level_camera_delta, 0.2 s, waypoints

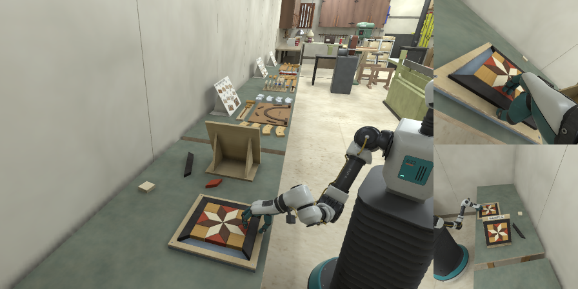R 150 703 743, -21 98 7, -93 -22 29, 42, tips 15 19 124, 23 76 125, 6 77 126, -10 40 62, -21 39 56. Base. Camera 745, 1 43 90, 100 -1 0

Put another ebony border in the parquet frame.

R500501500500500500504t500496501i501500500m500500500r500500502l501500503 B500500500
